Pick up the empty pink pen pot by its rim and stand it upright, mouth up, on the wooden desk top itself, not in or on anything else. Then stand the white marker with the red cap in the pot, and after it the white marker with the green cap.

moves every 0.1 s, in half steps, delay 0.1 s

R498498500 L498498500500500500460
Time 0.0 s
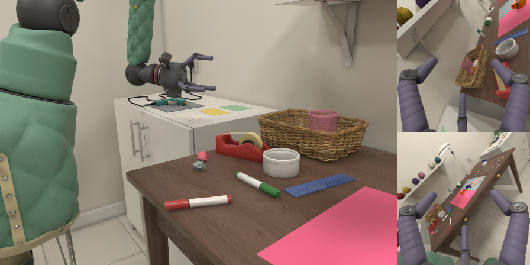C516 R419501301600509497496510401102e330414320 L508525479593507465465540415102e462436483

L518502499494496504460
L546508497483492513460
L582514495467484524500
L608520496454478535500
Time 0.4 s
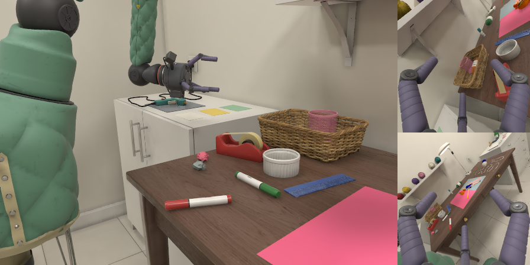C516 R419501301600509497496510401102e330414320 L515527478594510468466531411092e466435481

L622524493444470545460
L628526493437466552500
L626528493431464554500
L624528493427462556500
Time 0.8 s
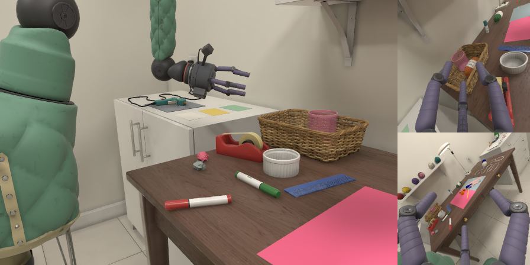C516 R419501301600509496496510401102e330414320 L536532477594527478480490403052e475430472

L622530493427462556500
L622532489429462556500
L619536487433464554500
L615538486437466552500
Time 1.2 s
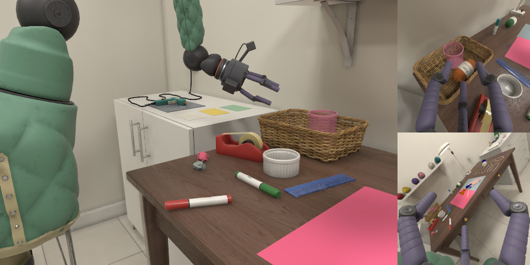C516 R419501301600509496496510401102e330414320 L557538475586547481509449414052e482427465

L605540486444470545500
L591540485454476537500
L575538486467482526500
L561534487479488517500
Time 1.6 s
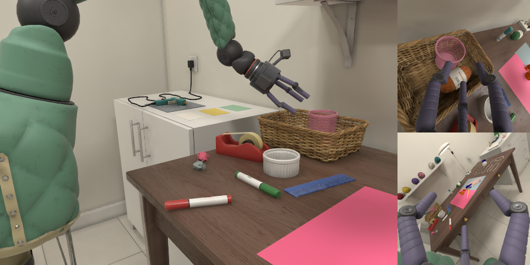C516 R419501301600509497496510401102e330414320 L573545473577560477534432435052e490432463

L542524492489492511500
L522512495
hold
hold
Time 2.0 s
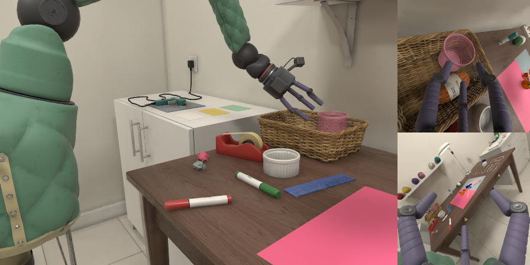C516 R419501301600509497496510401102e330414320 L579549471574563477539431439052e493436463

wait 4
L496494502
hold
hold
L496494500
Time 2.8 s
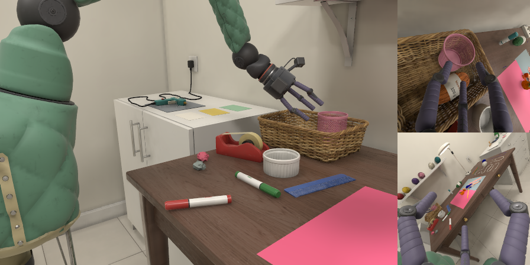C516 R419501301600509497496510401102e330414320 L579548472575563477539431439052e493436463

hold
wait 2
L519504481
L540512462
L557526453
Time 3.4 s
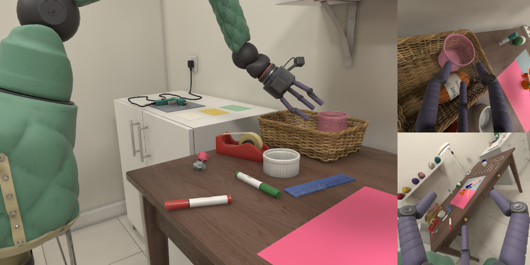C516 R419501301600509497496510401102e330414320 L580549470575562477539431439052e494437462

L562534456
L558536469
L549530477500500498500
L529518488
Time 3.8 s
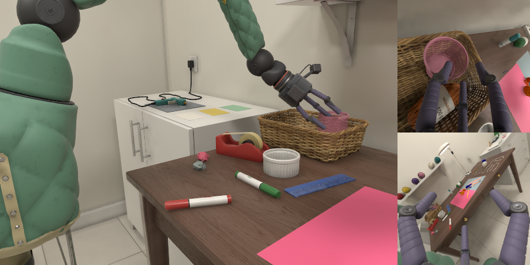C516 R419501301600509497496510401102e330414320 L591555463574563477539431439052e500445459

hold
L502500500
hold
hold
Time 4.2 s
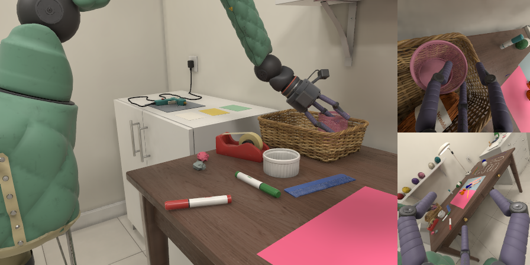C516 R419501301600509496496510401102e330414320 L593557462575562477539431439052e501447459

hold
L498496500500500500460
L498496500500500500460
L498496500500500500460
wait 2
L496496500500500500460
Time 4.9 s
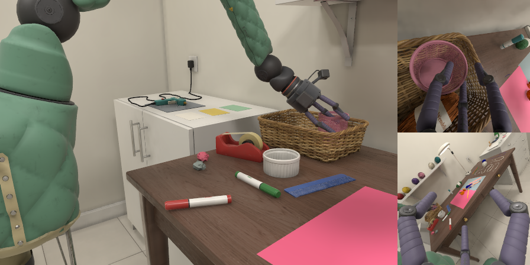C516 R419501301600509497496510401102e330414320 L594557462575562477539431439032e501447459

hold
hold
hold
hold
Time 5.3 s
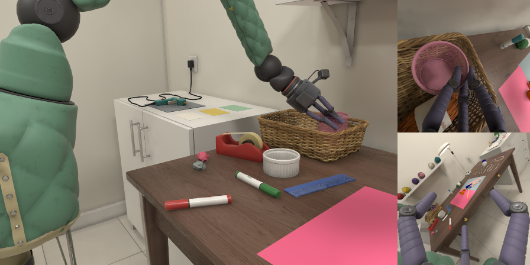C516 R419501301600509497496510401102e330414320 L593557462575562477539431439013e501447459

hold
hold
hold
hold
L498462500
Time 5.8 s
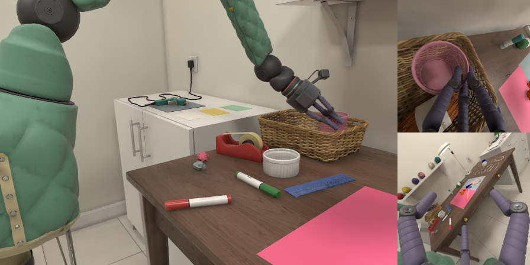C516 R419501301600509497496510401102e330414320 L593557462574563477539431439012e501447459

L496426498
L489386491500502498500
L472372473500506500500
L451384449500510500500
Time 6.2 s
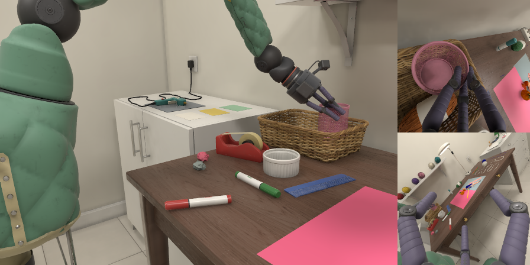C516 R419501301600509496496510401102e330414320 L593546461575562476539431439012e496435457

L430408424500516500500
L412442403500520500500
L404468393500524500500
L400486387498526500500
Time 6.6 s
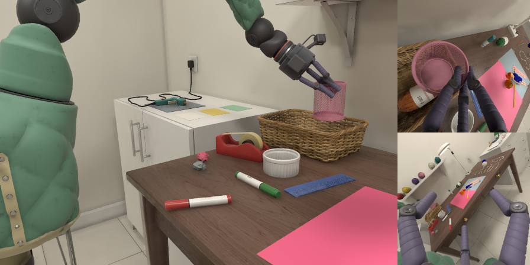C516 R419501301600509496496510401102e330414320 L581531449572562470533431436012e487421451

L397494384498528500500
L395496384500530500500
L395496384500532500500
L395496384500532502500
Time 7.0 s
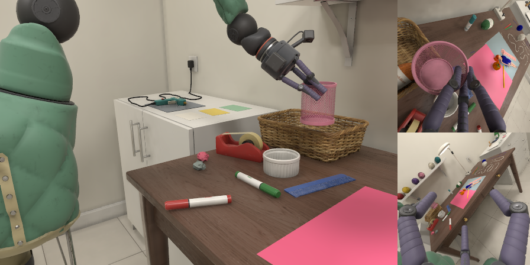C516 R419501301600509497496510401102e330414320 L565531430567562460523431432012e482415447

L395498384500534502500
L395498384500534500500
L393498384500532500500
L393498384500532500500
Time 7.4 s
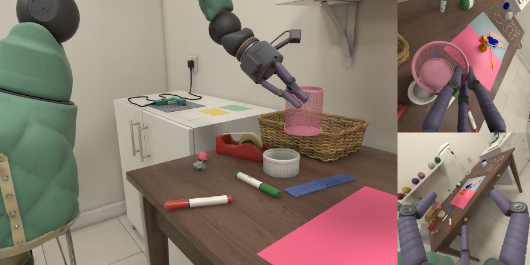C516 R419501301600509496496510401102e330414320 L548531410558563448511431428012e478412442

L393500386500530500500e497488476
L396514390498530500500e511500477
L402530393498528500500e525516475
L415556409498526500500e543542476
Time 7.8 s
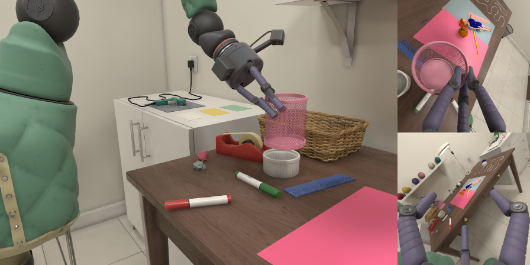C516 R419501301600509496496510401102e330414320 L531532391549563439498431427012e478411438

L430576426500522500500
L451588449500518500500
R498496502 L468588468500514500500
L481578485
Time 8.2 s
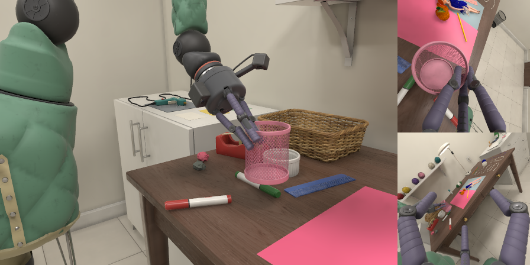C516 R419501301600509496496511401102e330414320 L520545379541563434489431428012e488423435

L490562493
L494538498
hold
hold
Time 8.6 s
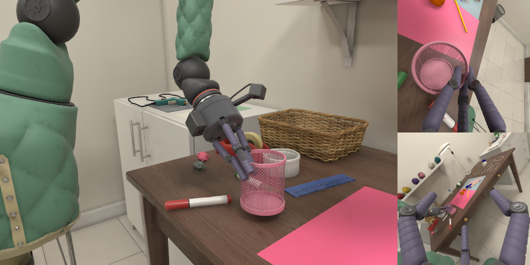C516 R419501301600509497496510401102e330414321 L519555377539563432488431429012e494431434

hold
hold
L498500500498498502500
L498504498494496504500
L500506498490492507500
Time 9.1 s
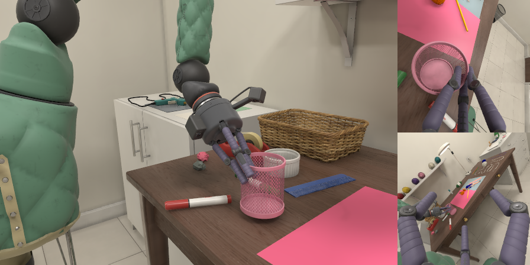C516 R419501301600509497496510401102e330414320 L519556377539563432489430429012e495432434

L500508498490492505500
L498510500492494502500
L498510500
L498512500
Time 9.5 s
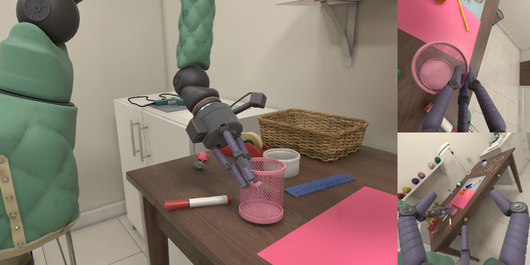C516 R419501301600509497496510401102e330414320 L519558377540560431493427432011e497435434

L498496500
hold
hold
hold
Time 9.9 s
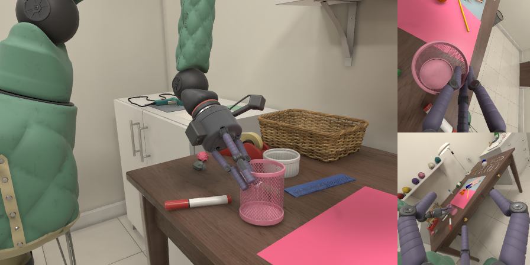C516 R419501301600509497496511401102e330414320 L519558377540560431494427432011e497435434

hold
hold
L498496502500500500534
hold
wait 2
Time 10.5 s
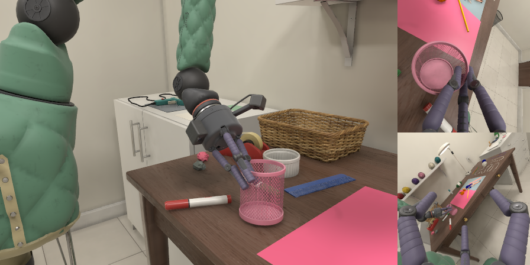C516 R419501301600509497496510401102e330414320 L519558377540560431494426432012e497435434

hold
hold
hold
hold
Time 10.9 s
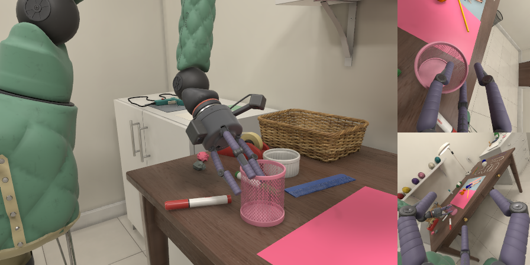C516 R419501301600509497496510401102e330414320 L519558377540560431494427432045e497435434

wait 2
L487476521500500500496
L474456539502502500500
L465446548508516500500
L458452542516534499500
L458466532524558497500
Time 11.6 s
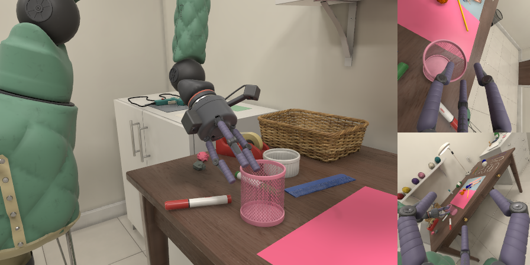C516 R419501301600509497496510401102e330414320 L515552383537562430490428431042e490426439

L457478524532576496500
L459488520536584494500
L461492518536588492500
L463496516534590490500
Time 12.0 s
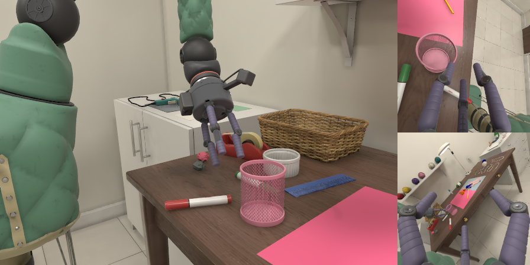C516 R419501301600509497496510401102e330414320 L508548386510573432460441430041e486418439

L463498514530592490500
L465500514527594488500
L465500512525598489500
L465500512523602487500
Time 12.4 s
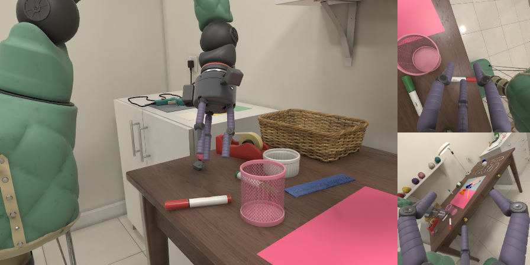C516 R419501301600509497496510401102e330414320 L501548388479585451421456458041e487415434

L465500512521604487500
L467500512519604487500
L468502510517604487500
L468502510515606487500
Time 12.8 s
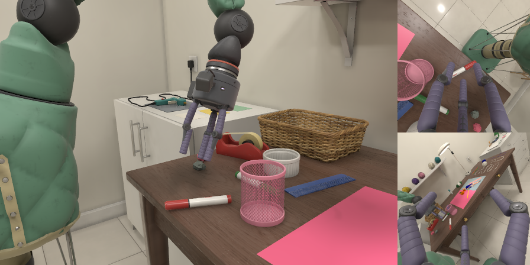C516 R419501301600509496496510401102e330414320 L496549390465590475407464500041e488415427

L468502510513606487500
L470502510513606489500
L472502510513606489500
L474502507511606489500
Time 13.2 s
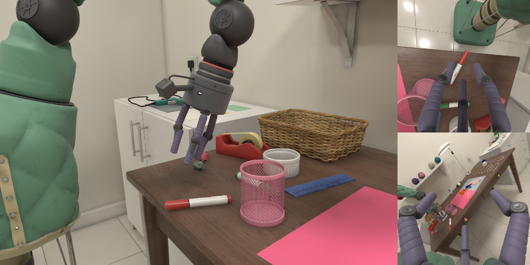C516 R419501301600509496496510401102e330414320 L491550391465594504421468552041e488415419

L474502507511606489500
L476504505512604491500
L476506505514604491500
L478508505513604489500e493504438
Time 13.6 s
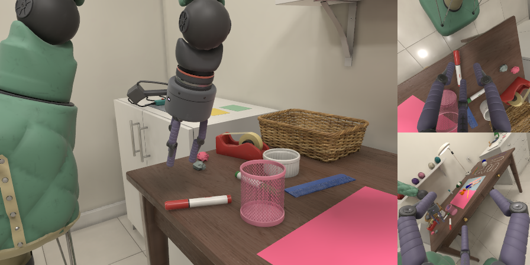C516 R419501301600509496496510401102e330414321 L487551392481594528463467587041e486415410

L478510505513604489500
L480512503513604489500
L482516501515604487500
L482518501515604485500e478532433
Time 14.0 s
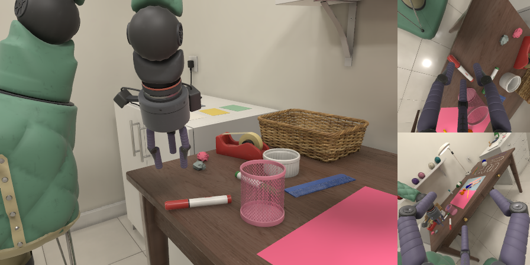C516 R419501301600509496496511401102e330414320 L484553393508591540516460590041e484416399

L486522499517604485500e478540433
L488524499517604483500
L492528498519602479500
L496532498519600477500
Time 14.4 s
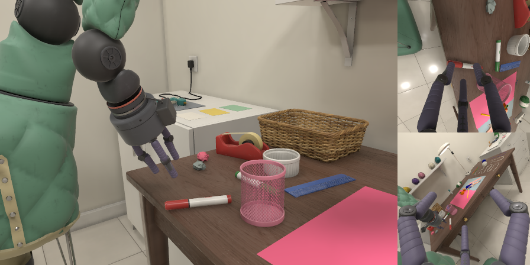C516 R419501301600509497496511401102e330414321 L481557393539585535559448561041e481424388

L498534496519594475500
L500536494515580477500
L502536496509558483500
L502532498505536490500
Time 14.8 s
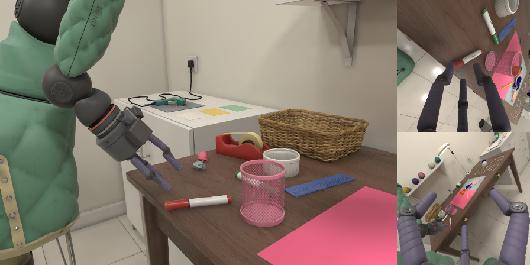C516 R419501301600509497496511401102e330414321 L481563392563575517573434520041e484442379

L502520502
hold
hold
hold
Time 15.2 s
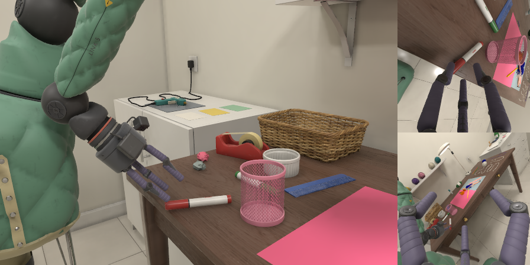C516 R419501301600509497496511401102e330414321 L482567392567573510572432510042e486448379

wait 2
L500498502
L502498502
hold
L502498502
hold
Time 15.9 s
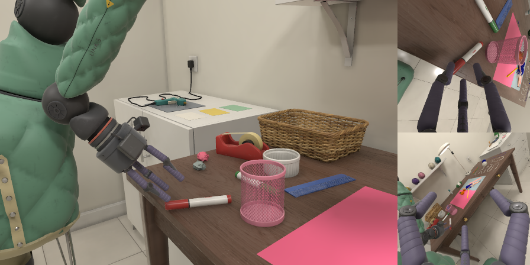C516 R419501301600509497496511401102e330414321 L482567392567573510572432510041e486448379

hold
hold
L500514502
L502530504498502500500
L502538506
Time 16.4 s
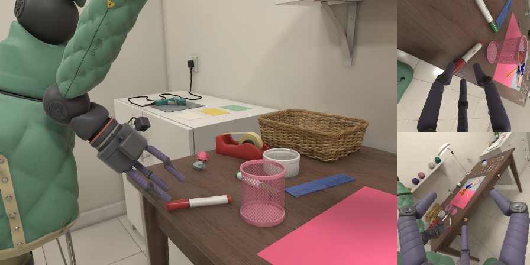C516 R419501301600509497496511401102e330414321 L482568392567573510572432510041e487451379

L504534506
L502522504
hold
hold
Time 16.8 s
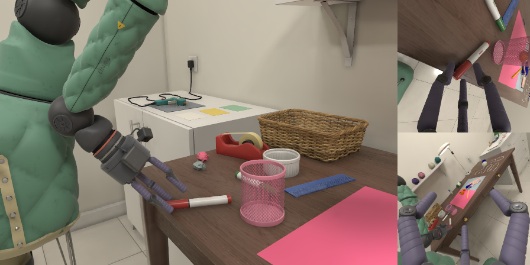C516 R419501301600509497496511401102e330414321 L483574393567573509573432510042e490457381

hold
hold
L500500502500500500473
L500502502
hold
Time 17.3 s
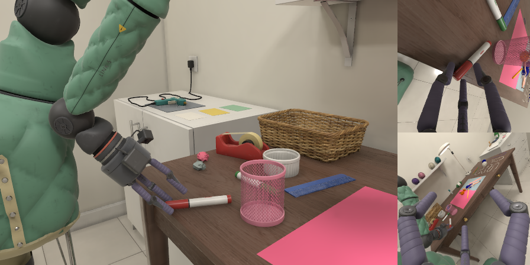C516 R419501301600509497496511401102e330414321 L483574393567573509573432510041e490457381

hold
L500500500
hold
hold
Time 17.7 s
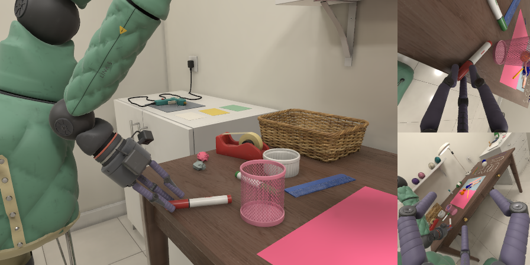C516 R419501301600509497496511401102e330414321 L483574393567573509573432510023e491458381

hold
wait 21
L504466502500498500500e494462498
L508434502498494502500e482412509
L514406503495476510500e468348532
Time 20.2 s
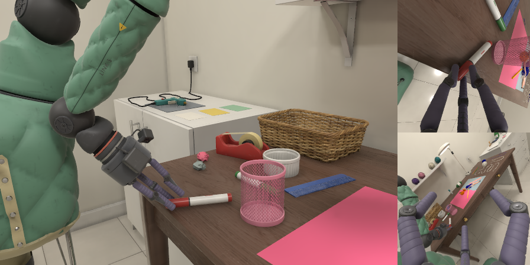C516 R419501301600509497496511401102e330414321 L484570393567574510573432511023e490452381

L514394505487456521500e456312565
Re502504498 L514388505480434529500e442294605
L512388503474422536500e432302642
L516394501466416538500e419336669
